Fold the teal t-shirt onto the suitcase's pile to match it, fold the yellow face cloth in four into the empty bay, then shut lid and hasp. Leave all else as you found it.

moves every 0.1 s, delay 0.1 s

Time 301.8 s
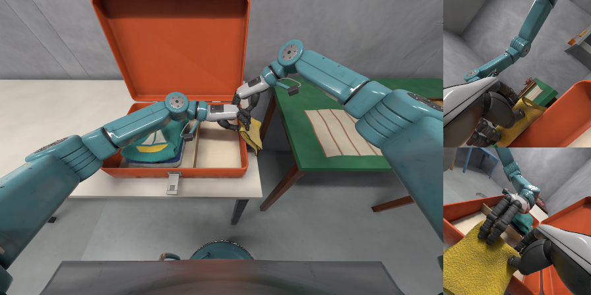C555 R520594356490599496400490500002t518541623i521560626m503556625e584549300 L518594337563578505422563501003t515458622i522440626m503440626e416571291 E500554

R485507498500500498500 L486507498
R486508498500500498500 L486508498
R486509499501500498500 L486509499
R486510499501500498500e490499503 L487509499
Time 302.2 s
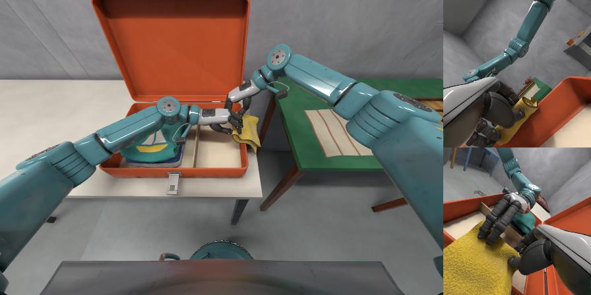C555 R513598355493600496400493500002t518541623i521560626m503556625e579551301 L511598336563577505422563501003t515458622i522440626m503440626e411574288 E500554

R487510499500500498500 L487510499
R488509500500500498500 L488509499
R489509500500500498500 L489509499e493501496
R489507499 L489507499
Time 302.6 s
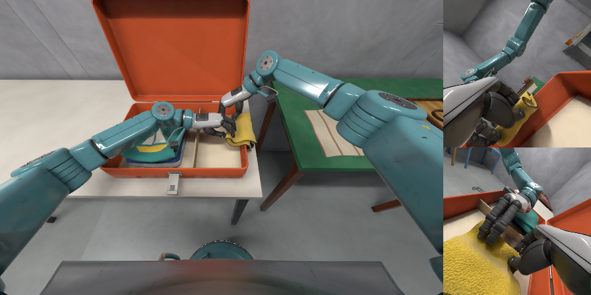C555 R508601354496600496400496500002t518541623i521560626m503556625e575551302 L507601335563577505422563501003t515458622i522440626m503440626e409575285 E500554

R490506499 L489506499
R490505499 L490504499
R490504500 L490504499500500501500
R490504500 L491504499
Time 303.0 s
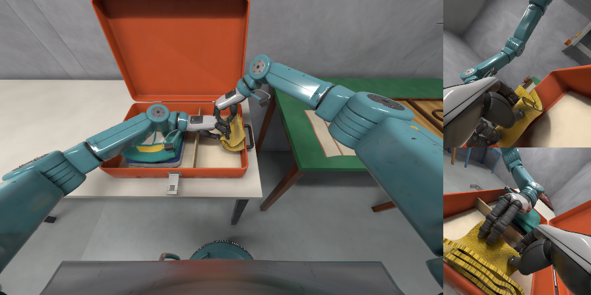C555 R504603354497600496400497500002t518541623i521560626m503556625e571552302 L502604335563578505422563501003t515458622i522440626m503440626e406576284 E500554

R491503499 L492503499500500502500
R492503499 L492503499
R492503499 L492502499500500502500
R492503500 L492503499
